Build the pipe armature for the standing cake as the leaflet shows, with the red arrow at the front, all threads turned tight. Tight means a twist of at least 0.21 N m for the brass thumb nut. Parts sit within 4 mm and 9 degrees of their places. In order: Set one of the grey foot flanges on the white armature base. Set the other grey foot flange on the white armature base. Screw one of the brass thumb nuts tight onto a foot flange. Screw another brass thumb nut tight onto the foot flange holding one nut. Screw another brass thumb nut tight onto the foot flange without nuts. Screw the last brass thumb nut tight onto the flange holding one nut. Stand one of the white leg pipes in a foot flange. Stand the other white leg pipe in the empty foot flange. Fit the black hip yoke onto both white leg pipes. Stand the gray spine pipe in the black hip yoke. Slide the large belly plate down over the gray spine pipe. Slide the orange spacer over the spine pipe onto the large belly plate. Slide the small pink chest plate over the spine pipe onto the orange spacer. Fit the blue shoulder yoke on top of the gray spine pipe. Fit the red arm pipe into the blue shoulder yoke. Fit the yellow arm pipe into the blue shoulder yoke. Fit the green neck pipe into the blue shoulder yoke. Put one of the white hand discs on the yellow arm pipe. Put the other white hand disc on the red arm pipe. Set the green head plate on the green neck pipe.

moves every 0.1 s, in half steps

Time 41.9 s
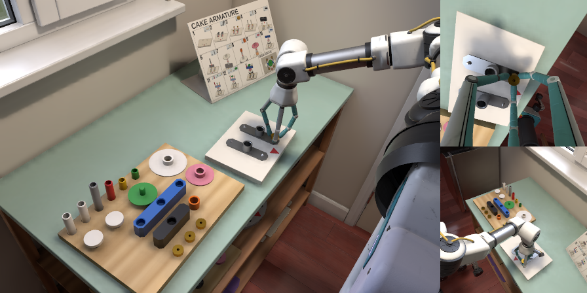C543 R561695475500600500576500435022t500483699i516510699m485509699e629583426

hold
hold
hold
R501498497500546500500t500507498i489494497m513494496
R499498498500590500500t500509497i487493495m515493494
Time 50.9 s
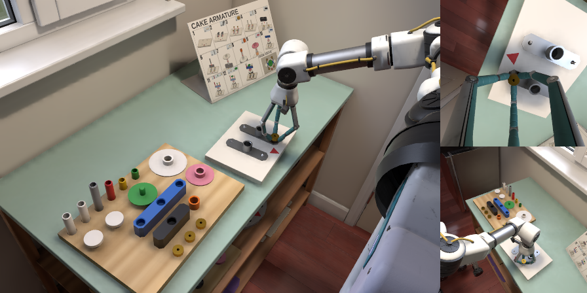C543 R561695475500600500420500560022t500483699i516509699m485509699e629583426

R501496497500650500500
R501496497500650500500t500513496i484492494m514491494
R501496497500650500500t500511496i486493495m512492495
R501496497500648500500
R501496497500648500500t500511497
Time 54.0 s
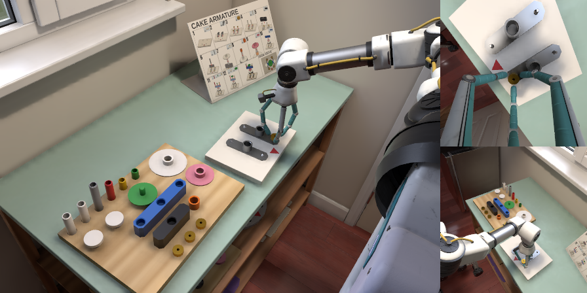C543 R561694475500600500496500600034t500477699i520512699m480512699e629583426

R498496497500346500500
R499496498500346500500
R499496498500348500500
R501498497500348500500
R501498497500348500500e498498501
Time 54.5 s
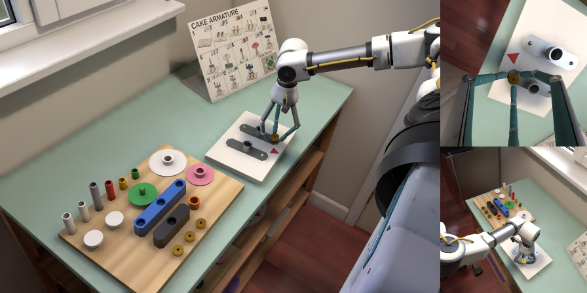C543 R561694476500600500419500559034t500477699i521512699m480512699e629583426

R501498497500348500500
R501496497500346500500
R501496497500346500500
R501496497500346500500
R501496497500348500500
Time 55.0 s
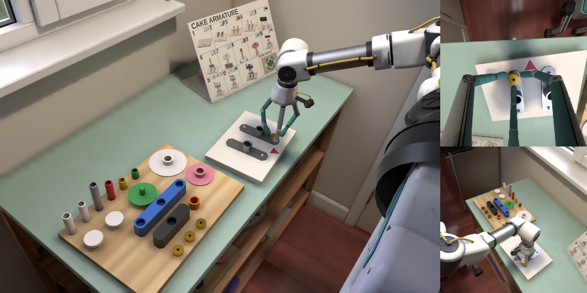C543 R561694476500600500411500453034t500477699i521512699m480512699e629582426

R501496497500348500500
R501496497500348500500
R500498496500348500500
R500500496500346500500
R500502496500346500500
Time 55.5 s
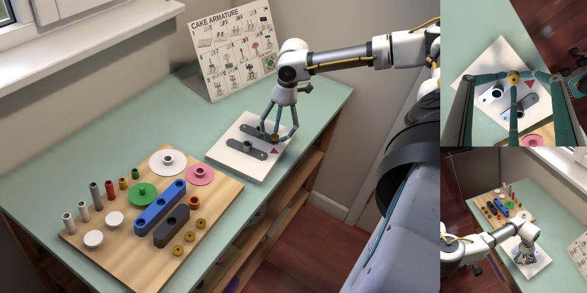C543 R561694475500600500492500400034t500477699i521512699m480512699e629583426

R501502497500346500500t500503500i498499500m502499500
R499502498501348502500t500505500i496498500m504498500e497500502
R499500498501354502500t500505500i496498500m504498500
R499500498501388502500t500505500i496498500m504498500
R501498497500436500500t500501500i496498500m499500500
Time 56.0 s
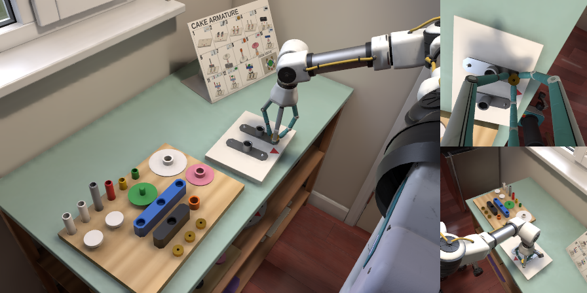C543 R561695476500600500577500436025t500482700i517510699m483510700e629583426

R503498496500508500500t500503499i496497499m505497499
R500498496500572500500t500509496i489493495m513493495
R500498496500616500500t500512496i487492495m516492495
R501498497500638500500i486493495m514491495
R501496497500644500500
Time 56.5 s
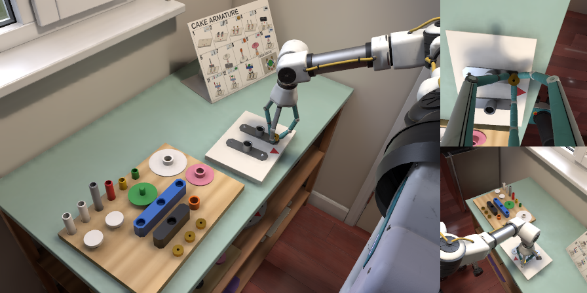C543 R561695475500600500557500418022t500483699i516508699m485510699e629583426

R501496497500648500500i485493495
R501496497500648500500t500512497m513490495
R501496497500648500500t500512496i484493494m514490494
R500496496500648500500e497500502
R500496496500648500500t500513496i484492494m515490494
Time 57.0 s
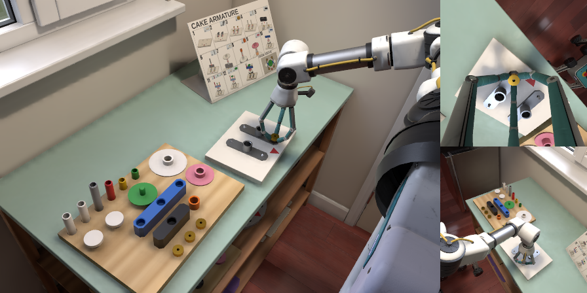C543 R561695476500600500456500410022t500483699i515509699m485509699e629583426

R500496496500650500500i483492494m516489494
R500496496500650500500
R500496496499650498500i483491493m516489493
R498496497499648498500t500514495i482491493m517488493
R499496498500648500500
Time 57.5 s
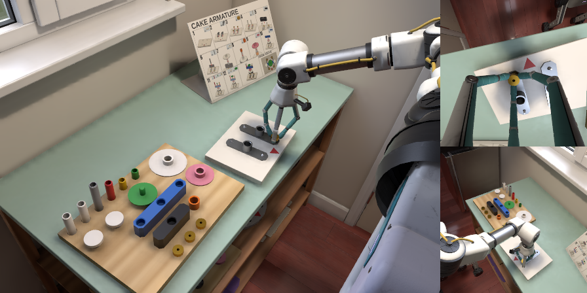C543 R561695475500600500401500487022t500483699i515509699m485509699e629583426

R499496498500648500500m518488492
R501496497500648500500t500515495i482490493
R501496497500648500500i481490493m519488492
R501496497500650500500e494498506
R501496497500650500500
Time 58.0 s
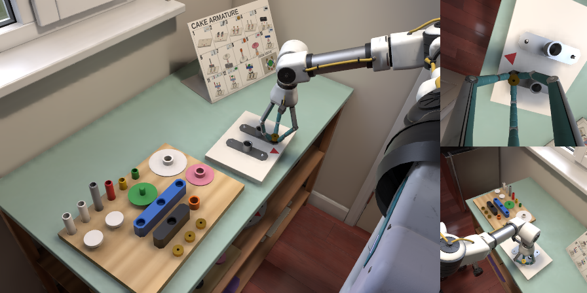C543 R561695475500600500434500575021t500483699i515509699m485509699e629583426

R499496498500650500500
R501496497500648500500
R501496497502648499500
R501496497502648499500
R501496497500648500500
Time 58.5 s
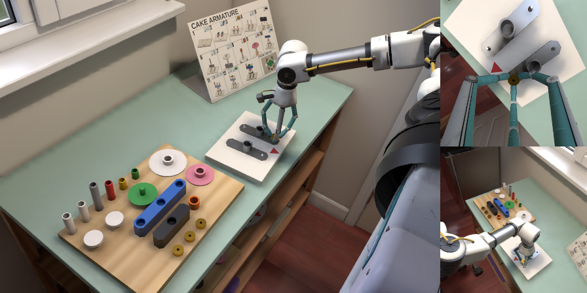C543 R561695475500600500525500597021t500483699i515508699m485509699e629583426

R501496497500650500500
R501496497500650500500
R501496497500650500500
R501496497500648500500
R501496497500642500500
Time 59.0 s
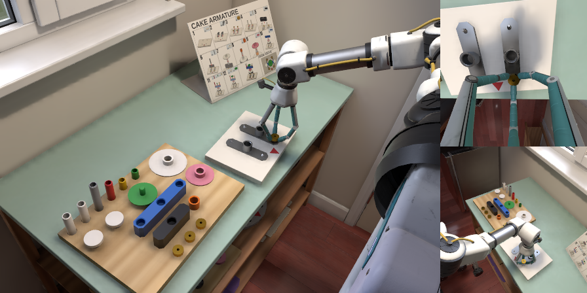C543 R561695475500600499594500533021t500483699i515508699m485509699e629583426

R501496497502606499500
hold
hold
R501496497500510500500
hold
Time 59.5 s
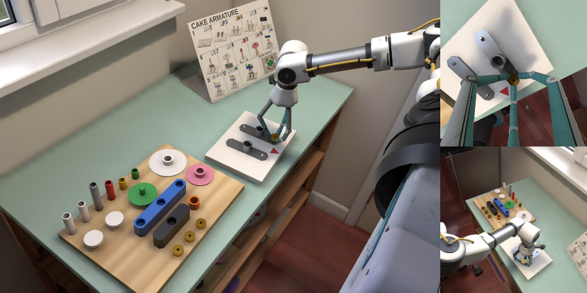C543 R561695475500600500599500488021t500483699i515508699m485509699e629583426

hold
R501494497500496500500t500511497i485493495m514490495
R501494497500490500500t500504499i495498499m505497499
R501492497500474500500t500499500i501500500m500501500
R501492497500454500500t500499500i501500500m499501500
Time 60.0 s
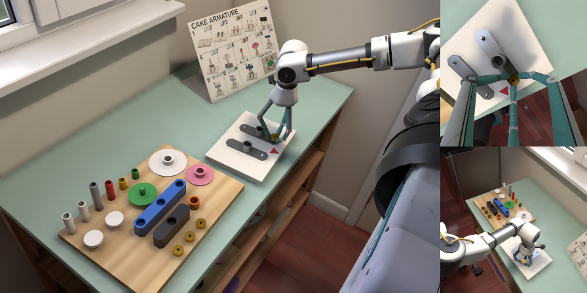C543 R561695476500600500600500492024t500482699i516509699m484509699e629583426

R501490497500420500500t500499500i502500500
R500492496500390500500t500498500i502501500m499501500
R500494496500366500500t500497499m498501499
R500496496500354500500
R500496496500350500500t500499500i502501500m498501500
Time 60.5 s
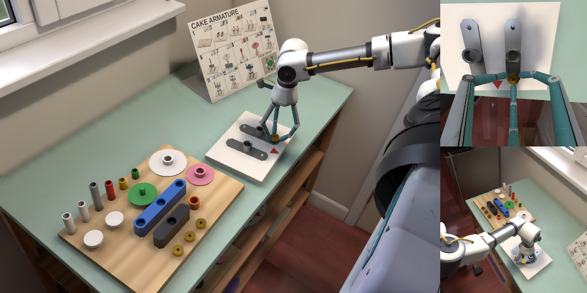C543 R561694475500600500582500557030t500478698i518510699m481511699e629583426

R500496496500348500500t500499501e497496502
R499496498500348500500t500499501i502501500
R499496498501348502500
R501498497500348500500t500499500m499501500
R501498497500346500500
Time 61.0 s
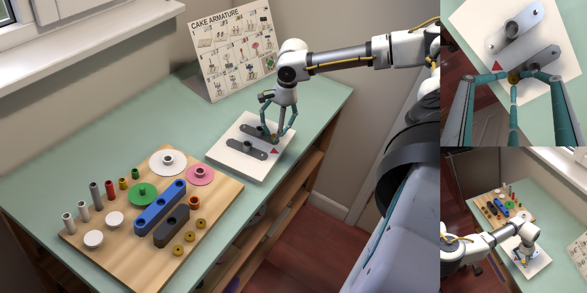C543 R561694475500600500497500600034t500477699i521511699m480511699e629582426

R501496497500346500500
R501496497500346500500
R501498497500348500500
R501498497500348500500
R500496496500348500500
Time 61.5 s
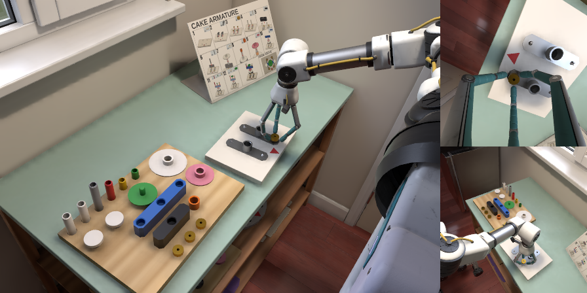C543 R561694475500600500414500551035t500476699i521512699m479512699e629583426

R498496497500348500500
R500496496500348500500
R501498497500346500500
R501498497500346500500
R501498497500346500500
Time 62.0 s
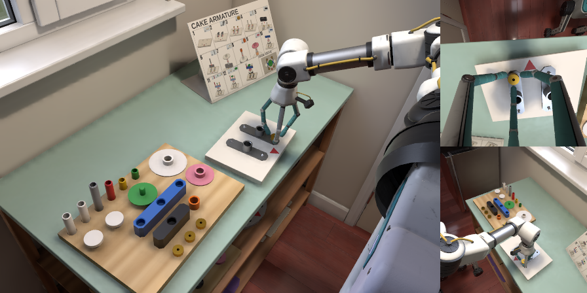C543 R561694475500600500411500454035t500476699i521512699m479512699e629583426

R501496497500348500500
R501496497500348500500
R501498497500348500500e497498502
R501500497500348500500
R499500498501348502500
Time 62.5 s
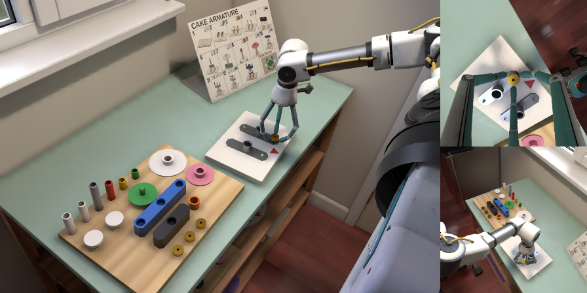C543 R561694475500600500491500400035t500476699i521512699m479512699e629583426

R498500497501348502500t500502500i498499500m502499500
R500502496501346502500t500504500i496498500m504498500
R501502497500354500500t500504500
R501500497500388500500t500504500i496498500m504498500
R501498497500436500500t500504500i496498500m503498500
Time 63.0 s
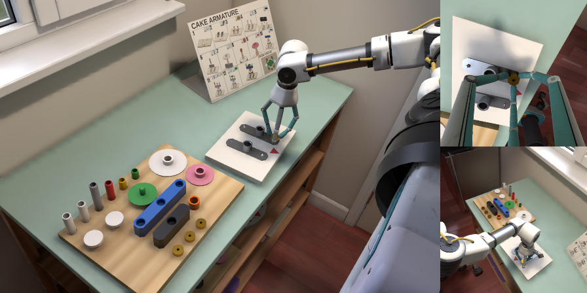C543 R561695475500600500572500430027t500480699i517510699m483510699e629583426

R501498497500508500500t500501500i499500500m499500500
R501498497500572500500t500505498i493495497m507496497
R501498497500616500500t500511496i485490494m516492494
R501496497502636499500t500516494i479488491m520488492
R501496497502644499500t500515495m518488493
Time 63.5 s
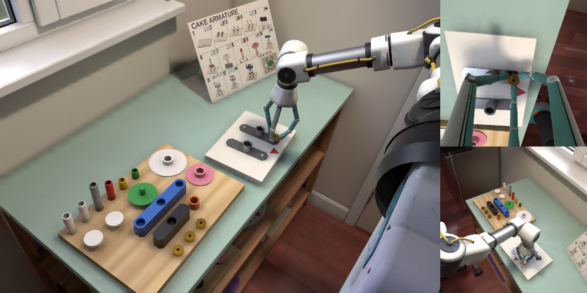C543 R561695475500600500548500412022t500483698i516508699m485509698e629583426

R501496497502646499500
R501496497500648500500t500512497i483491494m515490495
R501496497500648500500t500509497i486493495m512492496e497498502
R501496497500648500500
R501496497500648500500
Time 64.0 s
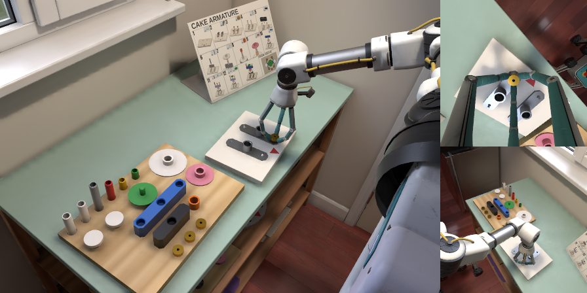C543 R561695475500600500455500411022t500483698i515509699m485509699e629583426

R501496497500648500500
R501496497500650500500
R500496496500650500500
R500496496500648500500
R500496496500648500500
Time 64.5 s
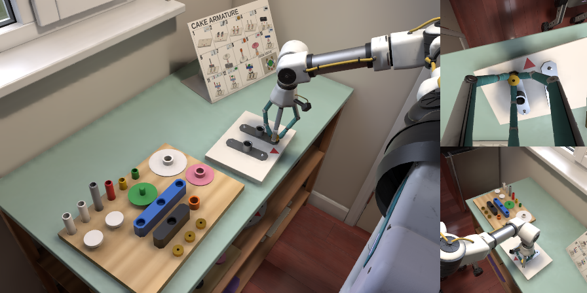C543 R561695475500600500401500487022t500482698i515509699m485509699e629583426

R501496497500648500500
R501496497500648500500
R501496497500648500500m512491495
R501496497500648500500
R501496497500648500500
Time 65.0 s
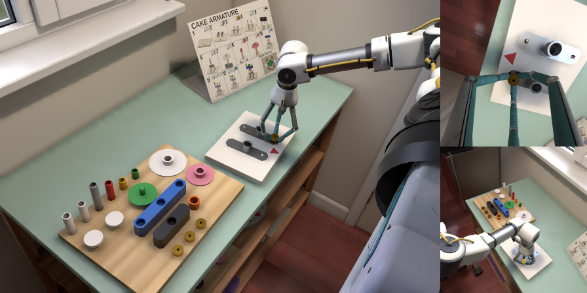C543 R561695475500600500434500575022t500482698i515509699m485509699e629583426

R501496497500650500500e492498507
R501496497500650500500
R501496497500650500500
R501496497500648500500
R500496496500648500500
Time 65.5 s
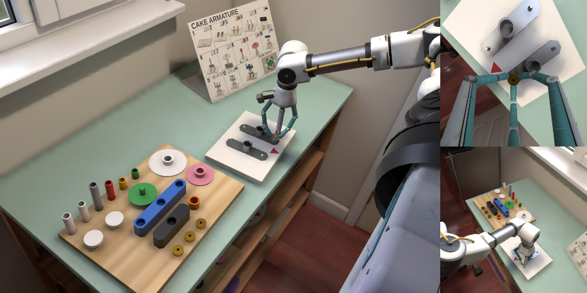C543 R561695476500600500525500597022t500482698i515508699m485508699e629583426

R500496496500648500500
R500496496500648500500
R500496496500648500500
R501496497500648500500
R501496497500642500500m511491496
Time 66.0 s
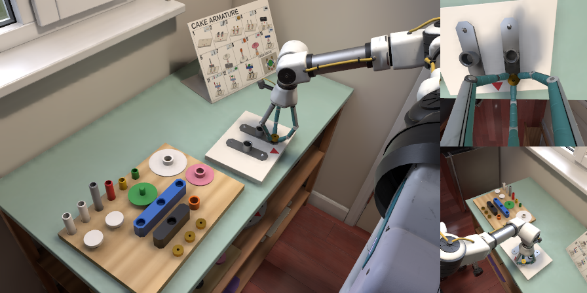C543 R561695475500600500594500534022t500482698i515508699m485508699e629583426

R501496497500606500500
hold
hold
hold
hold
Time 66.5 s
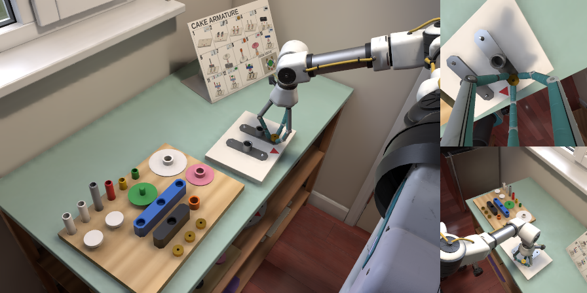C543 R561695475500600499599500488022t500482698i515509699m484508699e629583426

hold
R500494496500498500500t500507498i490494497m509494497
R500492496500492500500t500503499i497498499m503498499
R498492497500476500500t500499500i501500500m499500500
R498490497500454500500t500499500i501501500m499501500
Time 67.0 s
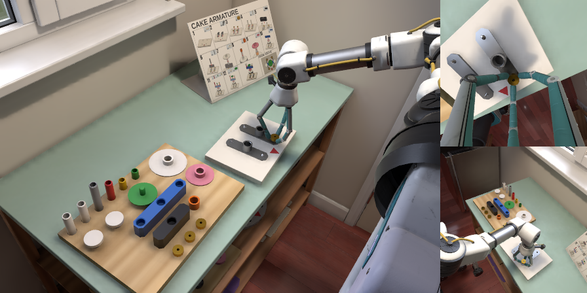C543 R561695475500600499600500494025t500481699i517509699m483509699e629583426

R501490497500420500500t500498500i501501500m499501500
R501492497500388500500t500498500i502501500m498501500
R501494497501364502500t500499500
R501496497501352502500i502501500m498501500
R501496497501348502500t500499500m499501500
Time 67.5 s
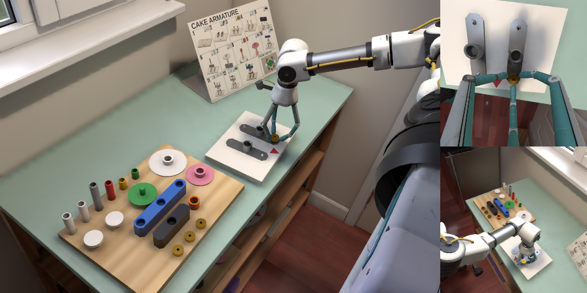C543 R561694475500600500576500565030t500479699i519511699m480510699e629583426

R501496497500346500500t500498501i501501500m499502500
R501498497500346500500t500498501i501501500
R500498496500346500500
R500498496500346500500t500499500
R500496496500346500500e495496503
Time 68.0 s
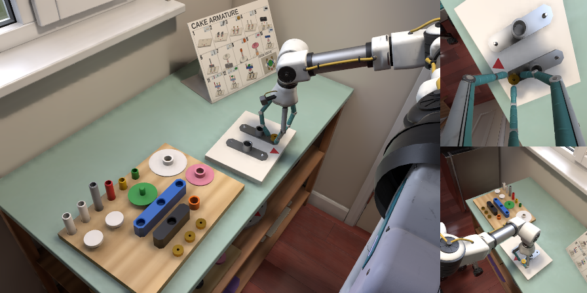C543 R561694475500600500485500599034t500476699i520512699m480512699e629583426

R499496498500346500500
R499496498500346500500
R501498497500346500500
R501500497500346500500
R501500497501346502500
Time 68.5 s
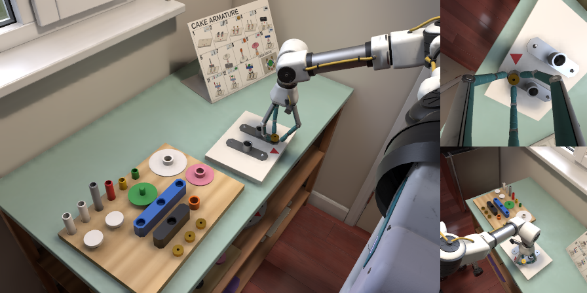C543 R561695475500600500408500539034t500476699i520512699m480512699e629582426

R501500497501346502500t500503500i498499500m502499500
R501502497500346500500t500505500i496497500m503498500
R501502497500352500500t500505500m503498500
R501500497500386500500t500505500i496498500m503498500
R499498498500434500500t500501500i496498500m504498500
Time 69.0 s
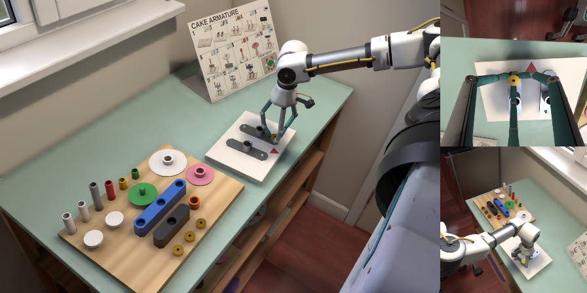C543 R561695475500600500413500450025t500482700i516510700m483509699e629583426

R499498498500506500500t500499500i500499500
R499498498502568499500t500510497i489492496m511494496
R501498497502610499500t500522492i476485489m523488490
R501496497502630499500t500529488i465481483m531481484
R500496496500636500500t500527489
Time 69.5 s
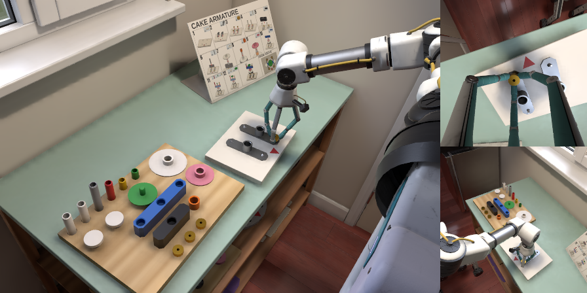C543 R561696476501600500400501496021t500484698i516508699m486509698e629583426

R500496496500640500500
R498496497500640500500m530480485
R498496497500642500500
R498496497500642500500
R499496498502642499500e498498501
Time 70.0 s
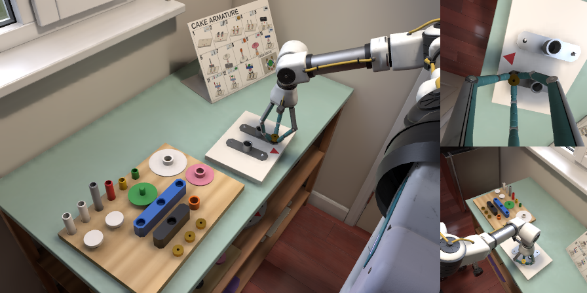C543 R561696475500600499437501578020t500484698i515508699m486509698e629584426

R499496498502640499500
R499496498502640499500
R499496498500640500500
R501496497500642500500
R501496497500642500500
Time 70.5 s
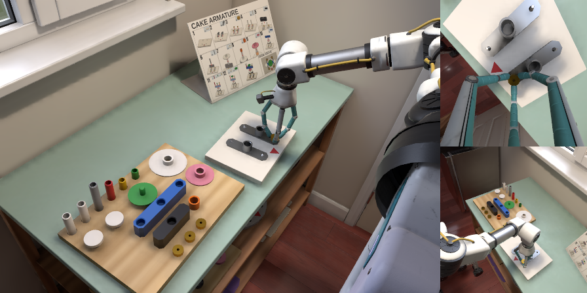C543 R561696475500600499515501599020t500484698i515508699m486509699e629583426

R501496497500640500500
R501496497502626499500
R501496497502608499500i466482483m530479484
R501496497502588499500
R501496497500570500500
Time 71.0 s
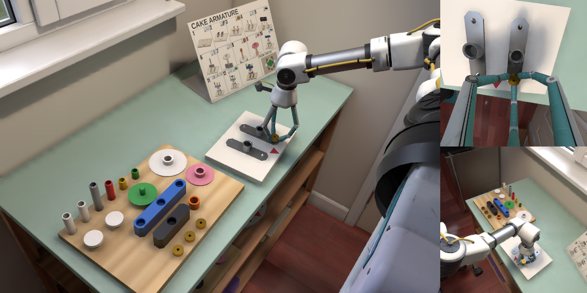C543 R561696475500600500584500554020t500484698i515508699m486509698e629584426

R501496497500556500500
R502496499500548500500
R502496499500540500500t500525490i464483483m528478485
R502496499500536500500
R501496497500532500500
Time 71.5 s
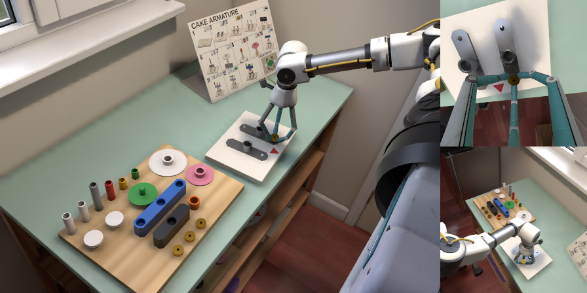C543 R561696475500600499596500529020t500484698i516507699m486510698e629584426

R501496497500528500500
R501496497500526500500i464485483m527476485
R502496499500524500500
R502496499500524500500
R502496499500522500500i463486483m526475485
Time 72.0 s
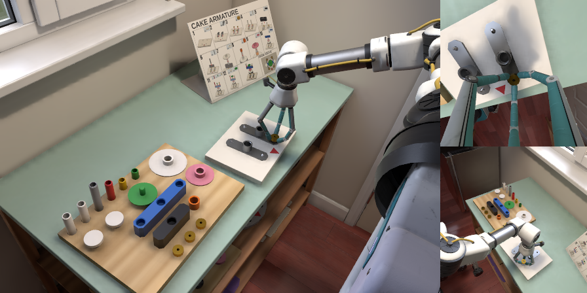C543 R561696475500600499599500511021t500484698i516507699m487510698e629584426

R501496497502520499500
R501496497502520499500i462487483
R501496497500518500500
R502496499500516500500
R502496499500514500500t501525491i462488483m525473485
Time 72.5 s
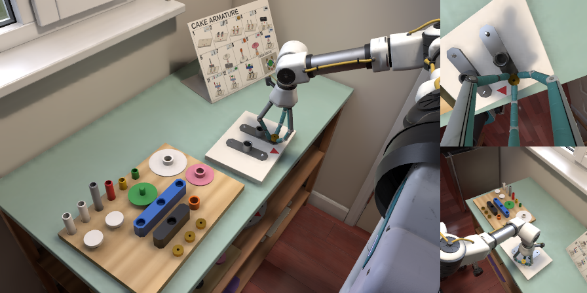C543 R561696475500600500600500501021t500484698i516507699m487510698e629584426

R502496499500512500500
R501496497500510500500
R501496497500510500500
Rt501525491i461489483m525472485
hold
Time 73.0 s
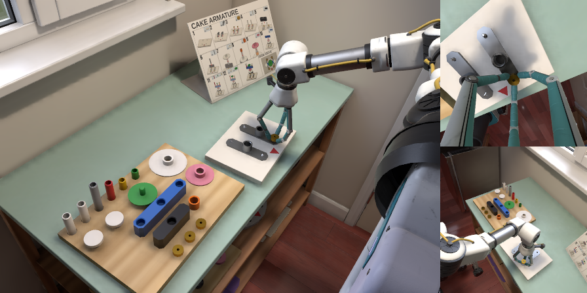C543 R561696475500600499600500495021t500484698i516507699m487510698e629584426

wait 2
Rt501519493i471489488m519479489
Rt500507498i489497497m507492497
Rt500499500i500501500m499500500
Rt500499500i501501500m499500500
Rt500499500i501502500m498500500
Rt500499500i501502500m498500500
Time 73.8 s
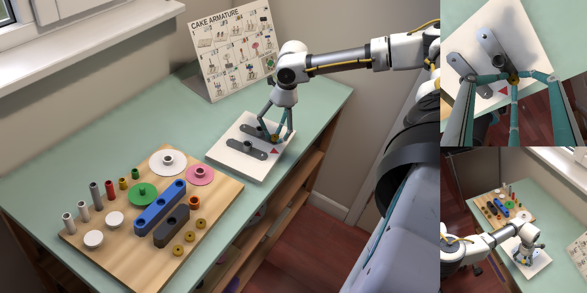C543 R561696475500600499600500494026t500480699i518508699m484511699e629584426

Rt500497500i502502500m497501500
Ri502501500
Ri502501500m498501500
Rt500499500i501502500m498500500
Rt500499500m498500500
Rt500498500
Ri500501500m499500501
hold
Rm499500500
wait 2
R501482497501498502500t500499500i502501500m498501500
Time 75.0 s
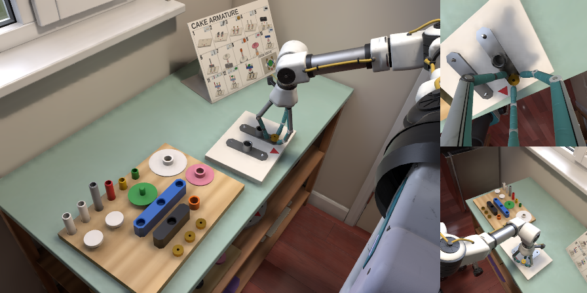C543 R561696475500600499600500494036t500476699i521512699m479512699e629584426

R497466495501492502500
R485448476501470502500
R469438453500446500500
R455440431500422500500
R446446415500406500500
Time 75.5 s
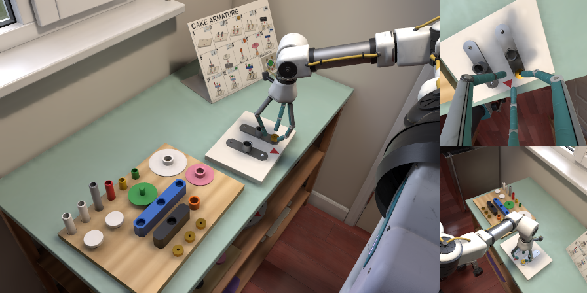C543 R558689472499600500599501511039t500475699i523513700m477513699e631581425

R441458409500398500500
R440466408500394500500
R441472409500392500500e486506508
R442474411500392500500e484504509
R444478412500392500500
